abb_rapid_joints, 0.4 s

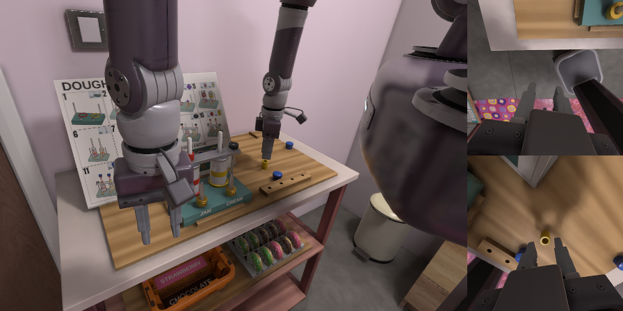R joints 16 53 41 81 0 5 -44, 391 -285 73, 0 0 -100, 45 -89 0, 32. L joints 0 31 49 95 -1 4 -35, 367 190 151, 1 0 -100, -60 -80 -1, 33. Torso joints 889. Base. Camera 148 371 438, 42 -76 -49, -85 -52 7
T_ROB_R: MoveAbsJ [16.2,52.7,41.0,80.8,0.4,5.2,-43.7], vmax, fine, tool0;
T_ROB_R: g_MoveTo 32.4;
T_ROB_L: MoveAbsJ [0.2,31.2,48.8,95.0,-1.4,4.4,-35.4], vmax, fine, tool0;
T_ROB_L: g_MoveTo 32.6;
Set_torso [888.9];
Set_base [0.0,0.0,0.0];

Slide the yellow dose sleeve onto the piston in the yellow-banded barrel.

T_ROB_R: MoveAbsJ [16.3,59.0,40.7,76.0,0.5,4.2,-43.8], vmax, fine, tool0;
T_ROB_L: MoveAbsJ [0.2,31.2,48.8,95.0,-1.4,4.4,-35.5], vmax, fine, tool0;
Set_base [-0.1,0.1,0.0];
